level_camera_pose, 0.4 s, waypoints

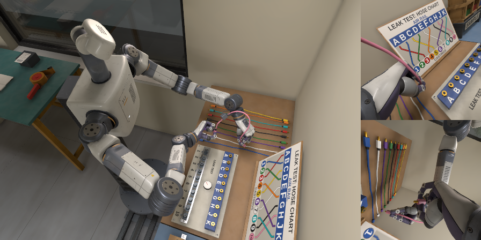R 103 1002 639, 94 33 1, 2 -7 100, 0, tips 15 37 104, 26 57 109, 6 46 62, -10 44 56, -22 42 51. L 226 1078 611, -13 95 -29, -73 10 67, 0, tips 13 -39 124, 17 -48 125, 7 -44 66, -10 -42 58, -22 -41 53. Base. Camera 1203, -7 81 58, 100 8 0
R526750410594533501502493600000t500500500i500500500m500500500r500500500l500500500 L557769403487595471427510567000t500500500i500500500m500500500r500500500l500500500 B500500500

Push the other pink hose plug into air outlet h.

R527740433592538509496486599000t503509496i495489493m500500499 L568777432498595469431521569000t503493498i501506498
